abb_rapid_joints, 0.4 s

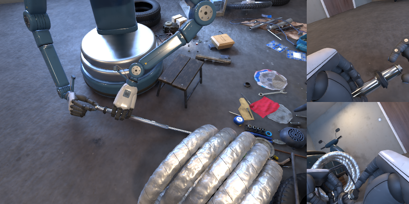R joints -9 25 -32 59 3 59 72, 467 -175 160, 36 90 -23, 84 -22 49, 18, tips 21 39 176, 22 94 178, 8 62 106, -14 57 93, -30 55 84. L joints 31 29 -91 90 -11 -32 95, 505 -57 134, -6 -37 -93, -94 32 -7, 23, tips 21 -44 177, 29 -89 178, 5 -88 178, -18 -88 173, -40 -87 155. Torso joints 23. Camera 1190 78 1002, -64 8 -77, 15 99 -3
T_ROB_R: MoveAbsJ [-8.8,25.5,-32.3,59.0,3.2,58.8,71.9], vmax, fine, tool0;
T_ROB_R: g_MoveTo 18.2;
T_ROB_R: Set_thumb [20.9,38.7,176.3];
T_ROB_R: Set_index [21.9,94.3,177.8];
T_ROB_R: Set_middle [8.2,61.9,105.8];
T_ROB_R: Set_ring [-13.8,56.6,93.3];
T_ROB_R: Set_little [-30.5,55.4,84.2];
T_ROB_L: MoveAbsJ [31.1,29.4,-90.8,90.2,-11.1,-31.9,94.8], vmax, fine, tool0;
T_ROB_L: g_MoveTo 23.1;
T_ROB_L: Set_thumb [21.2,-44.2,176.7];
T_ROB_L: Set_index [29.1,-88.9,178.0];
T_ROB_L: Set_middle [5.4,-88.2,177.7];
T_ROB_L: Set_ring [-17.9,-88.0,172.6];
T_ROB_L: Set_little [-39.5,-86.6,155.2];
Set_torso [22.6];

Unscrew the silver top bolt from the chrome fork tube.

T_ROB_R: MoveAbsJ [-18.6,31.2,-30.4,83.1,18.4,19.3,89.4], vmax, fine, tool0;
T_ROB_R: Set_thumb [21.1,38.7,176.3];
T_ROB_R: Set_index [22.8,94.3,177.8];
T_ROB_R: Set_middle [7.9,61.8,105.7];
T_ROB_R: Set_ring [-13.8,56.6,93.4];
T_ROB_R: Set_little [-30.3,55.5,84.2];
T_ROB_L: MoveAbsJ [31.1,29.4,-90.8,90.5,-10.9,-32.3,94.7], vmax, fine, tool0;
T_ROB_L: g_MoveTo 8.0;
T_ROB_L: Set_thumb [24.8,-71.2,167.7];
T_ROB_L: Set_index [28.8,-77.0,174.4];
T_ROB_L: Set_middle [6.0,-77.4,172.8];
T_ROB_L: Set_ring [-17.5,-84.8,171.5];
T_ROB_L: Set_little [-39.5,-86.5,155.2];
